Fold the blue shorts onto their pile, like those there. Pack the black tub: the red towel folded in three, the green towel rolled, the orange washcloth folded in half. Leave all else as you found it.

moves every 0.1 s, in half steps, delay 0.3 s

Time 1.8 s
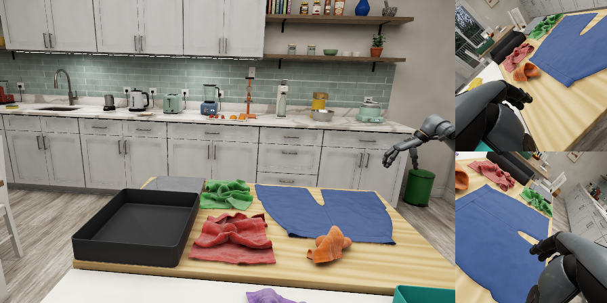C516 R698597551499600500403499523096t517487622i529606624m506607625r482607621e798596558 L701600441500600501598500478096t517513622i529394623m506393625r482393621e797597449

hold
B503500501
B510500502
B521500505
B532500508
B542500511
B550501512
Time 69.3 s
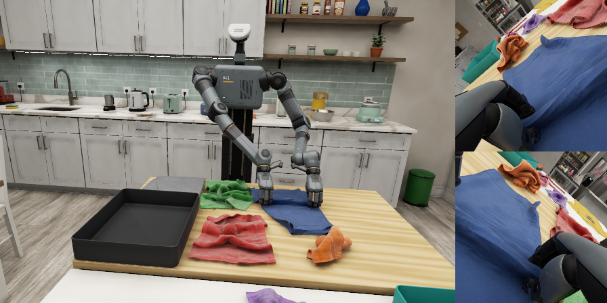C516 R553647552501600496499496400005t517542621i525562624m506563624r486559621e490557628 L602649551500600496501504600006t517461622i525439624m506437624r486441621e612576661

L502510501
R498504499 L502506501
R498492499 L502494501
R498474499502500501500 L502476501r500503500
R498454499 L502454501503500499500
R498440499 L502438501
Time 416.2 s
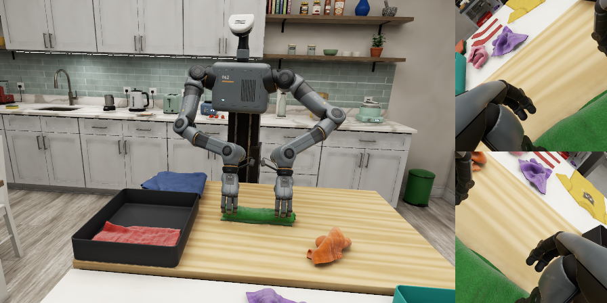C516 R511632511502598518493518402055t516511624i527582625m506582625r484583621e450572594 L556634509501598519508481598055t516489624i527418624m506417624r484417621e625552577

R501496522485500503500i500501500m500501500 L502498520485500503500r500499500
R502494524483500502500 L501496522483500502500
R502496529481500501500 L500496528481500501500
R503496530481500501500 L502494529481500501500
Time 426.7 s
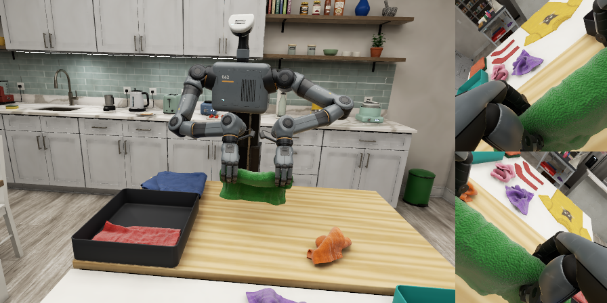C516 R509603513501599511493511401018t518531623i525565624m506566624r486561621e445570593 L554605510501599510508490599017t517471623i525438625m506437624r486441622e632539577

hold
hold
hold
hold
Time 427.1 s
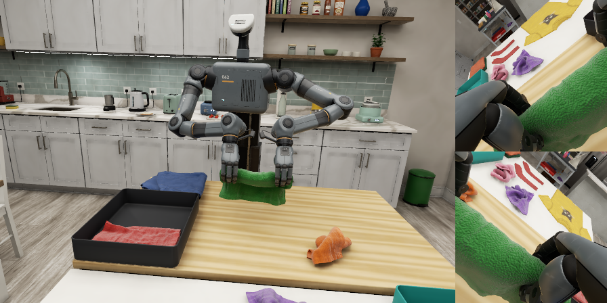C516 R509603513501599511493511401018t518531623i525565624m506566624r486561621e445570593 L554605510501599510507490599017t517471623i525438625m506437624r486441622e632539577

hold
hold
hold
hold
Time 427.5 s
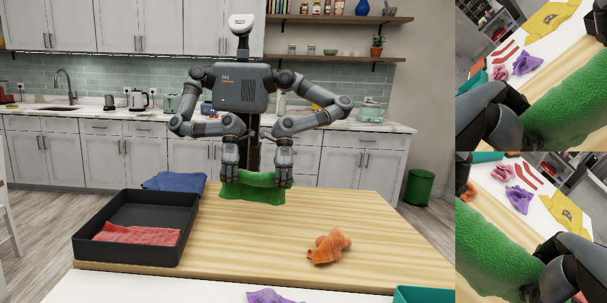C516 R509603513501599511493511401018t518531623i525565624m506566624r486561621e445570593 L554605510501599510507490599017t517471623i525438625m506437624r486441622e632539577

hold
hold
hold
hold
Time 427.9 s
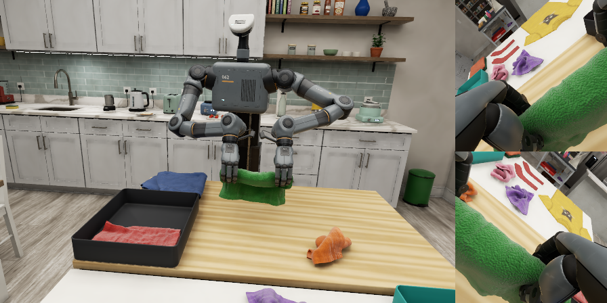C516 R509603513501599511493511401018t518531623i525565624m506566624r486561621e445570593 L554605510501599510507490599017t517471623i525438625m506437624r486441622e632539577

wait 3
B500500499
B500500492
B500500477
R497500501 L498498499 B500500458
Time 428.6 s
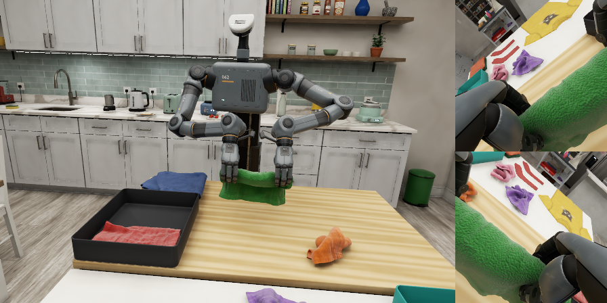C516 R509603513501599511493511401018t518531623i525565624m506566624r486561621e445570593 L554605510501599510508490599017t517471623i525438625m506437624r486441622e632539577

B500500445
R493500500 B500500443
B500500450
B500500466
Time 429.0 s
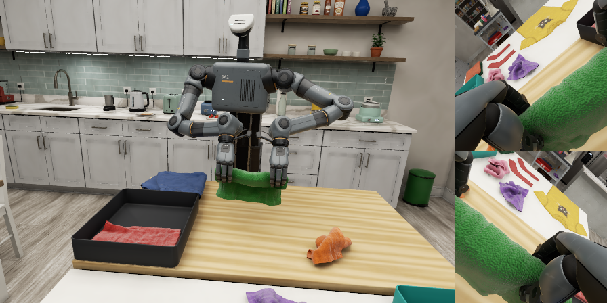C516 R500603514501599511485511402018t517531623i525565624m506566624r486561621e440570601 L544605508501599510515490598017t518471623i525438625m506437624r486441622e625539566

B500500485
R507500500 L506500501
hold
hold
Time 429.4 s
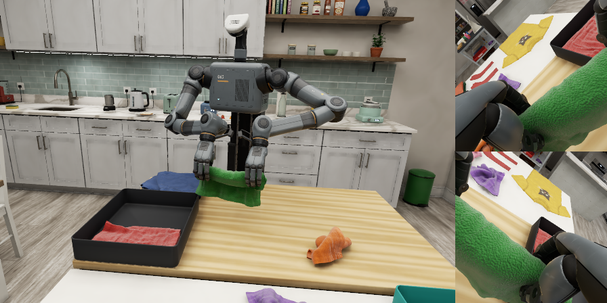C516 R482604519503599510472511405017t517531622i525565624m506566624r486561621e437570611 L525605506503599510528489595017t518470623i525438625m506437624r486442622e616539555

R497498501
hold
hold
hold
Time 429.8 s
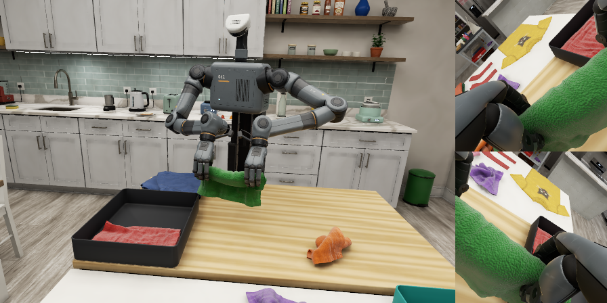C516 R484604518503599510472511405017t517531622i525565624m506566624r486561621e437570610 L527605506503599510528490595017t518470623i525438625m506437624r486442622e617539555

hold
hold
hold
R485496498 L485494498
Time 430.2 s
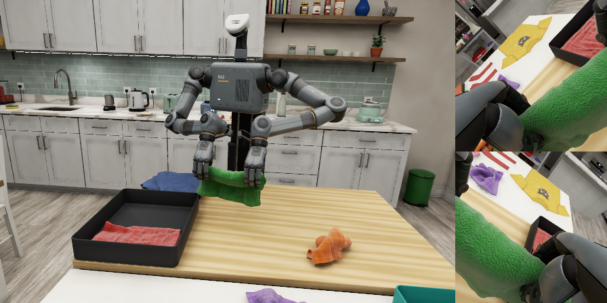C516 R484603518503599510472511405017t517531622i525565624m506566624r486561621e437570610 L527605506503599510528490596017t518470623i525438625m506437624r486442622e617539555

R471490494500498500500 L471490497500498500500
R455488490500496500500 L456488495500496500500
R446488489500496500500 L447486495500496500500
R443486487500496500500 L443484494500496500500
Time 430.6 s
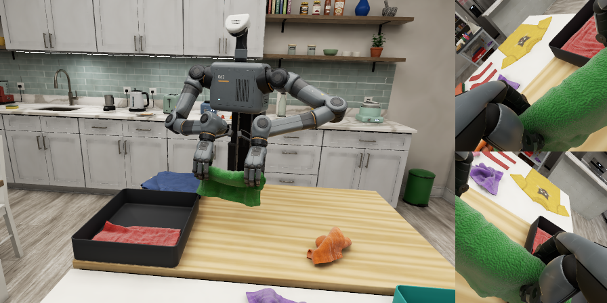C516 R482603518503599510472511404017t517531622i525565624m506566624r486561621e436570611 L525604506503599510528490596017t518470623i525438625m506437624r486442622e615541554

R443486487500496500500 L443486494500496500500
R444488488500496500500 L444488493500496500500
R444490488498496499500 L444490493500496500500
R444494486498496499500 L446494494500496500500
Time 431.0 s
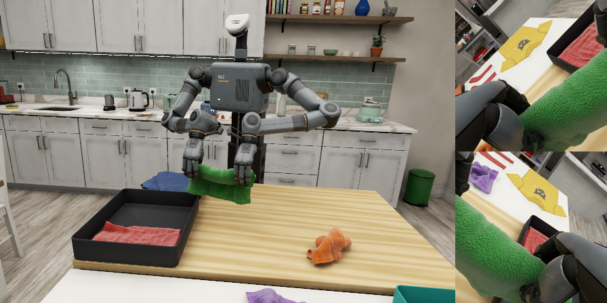C516 R472600516502599511475511404017t517531622i525565624m506566624r486561621e431568612 L515602505503599510525489596017t518470623i525438625m506437624r486442622e608545550

R443496487500496500500 L446496494499496502500e449510477
R443496487500496500500 L446496494499496502500
R443498487499496502500 L444496493500496500500
R443498487497496501500 L444498493498496499500
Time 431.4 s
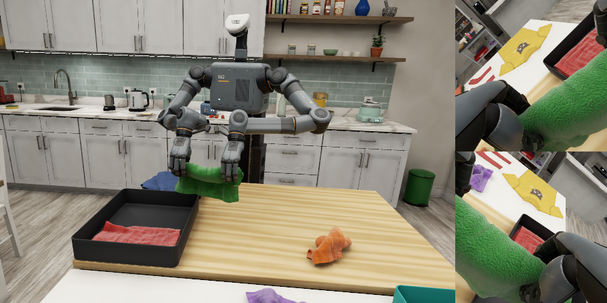C516 R460599513503599510478511403017t517531623i525565624m506566624r486561621e426566613 L503600503503599511522489597017t518470623i525438625m506437624r486442622e596550545

R441498486498496499500 L442498492497496501500
R441498486500496500500 L444498493499496502500
R442500484499496502500e478480499 L444498493499494502500
R444502486497494501500 L445500491
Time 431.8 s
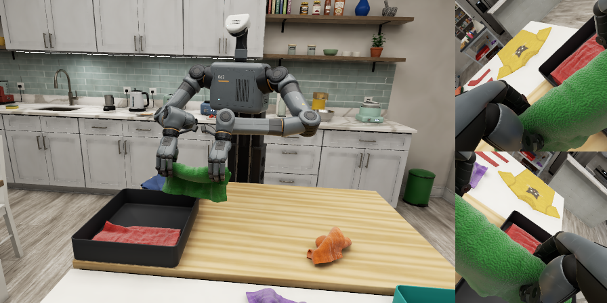C516 R446598510502600510481510402017t517532623i525565624m506566624r486561621e421562615 L490599502502599510519490598016t518470623i525438625m506437624r486442622e581553540

R444500486 L445500491497496501500
R444500486498496499500 L447500492497496501500
R445502484498496499500 L447502492497494501500
R446508485497496501500 L448506490
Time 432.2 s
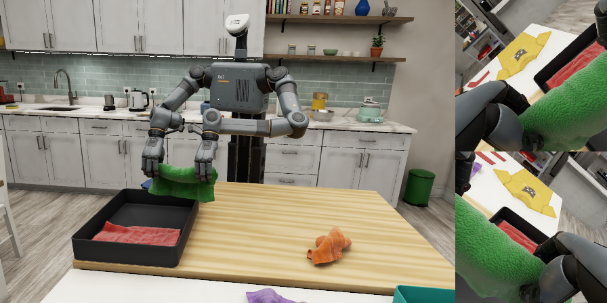C516 R434598506501600509485509402017t518532623i525565624m506566624r486561621e417559614 L477599500501600509515490598016t517470623i525438625m506437624r486442622e569554538

R447512483499496502500 L448510490497496501500e444490497
R447518483499496502500 L449516489497496501500
R449520484497496501500 L450520490499496502500m500503499
R454522487497496501500 L455522490499496502500
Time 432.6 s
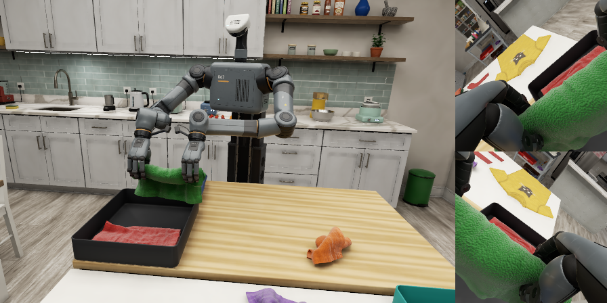C516 R422599503501600508488508401017t518532623i525565624m506566624r486561621e415556613 L466601498501600508512492599016t517470623i525438625m506437624r486442622e556553538

R460520488498496499500 L461518491497496501500
R471514490 L471514494
R481510493 L481510496
R492506498499498502500 L492506498
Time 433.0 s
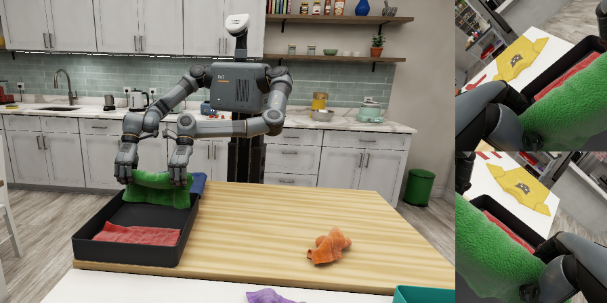C516 R411604500501600507491507401017t518532623i525565624m506566624r486561621e415554610 L455605496501600508509492599016t517470623i525438625m506437624r486441622e545552540

hold
hold
L502498501500498500500
hold
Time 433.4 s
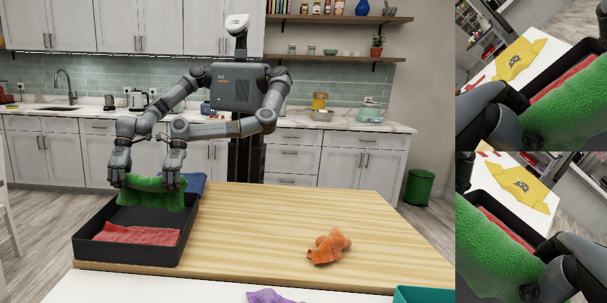C516 R408606498501600507493507401017t518532623i525565624m506566624r486561621e415553609 L452607495501600507508493599016t517470623i525438625m506437624r486441622e542552541

hold
hold
hold
hold
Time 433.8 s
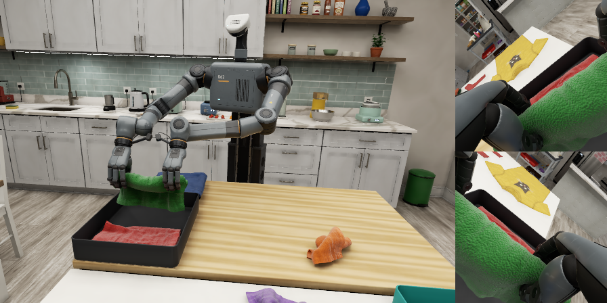C516 R408606498500600507493507401017t518532623i525565624m506566624r486561621e415553609 L452607495501600507508493599016t517470623i525438625m506437624r486441622e542552541

R502498501 L503500499
R503498499
hold
hold
hold
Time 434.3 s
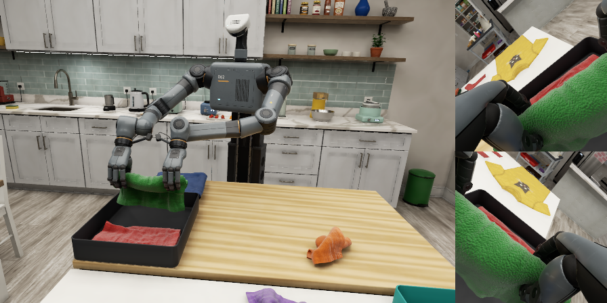C516 R408606498500600507493507401017t518532623i525565624m506566624r486561621e415553609 L452607495501600507508493599016t517470623i525438625m506437624r486441622e542552541

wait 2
R498506496 L498506496
R494514494 L495514493
R493522491 L493522491
R492528490 L492526490
R492530490 L492528490
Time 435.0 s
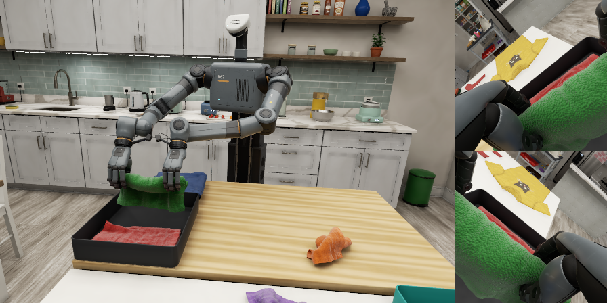C516 R407607498500600507492507401017t518532623i525565624m506566624r486561621e416553608 L452609494501600507508493599016t517470623i525438625m506437624r486441622e541552541

R492528493 L495528493
R496528495 L496528495
R497528498 L497528498
R496530502 L497528501
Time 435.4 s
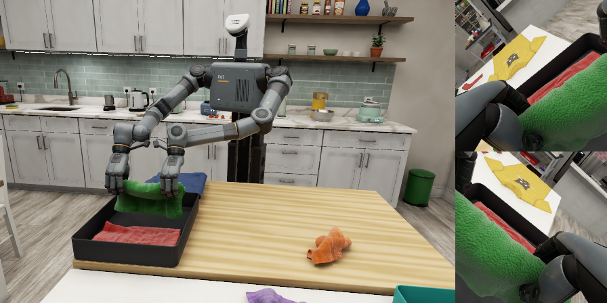C516 R406613496501600507493507401017t518532623i525565624m506566624r486561621e419553605 L450615492501600507508493599016t517470623i525438625m506437624r486441622e537552543

R498530503 L498530503
R499530506 L500532504
R500530507 L500530507
R501528510 L501528510
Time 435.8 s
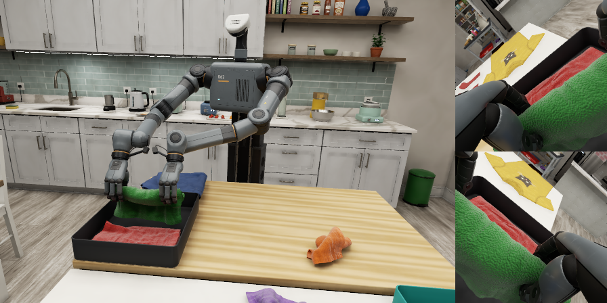C516 R405620496501600507493507401017t518532623i525565624m506566624r486561621e421554603 L449621492501600507508493599016t517470623i525438625m506437624r486441622e535553545

R500526512500500500500 L500524512
R500522516503500499500 L501522514502500501500
R501520522505500499500 L502520520504500500500e503504502
R503516527507500500500 L504518525507500500500
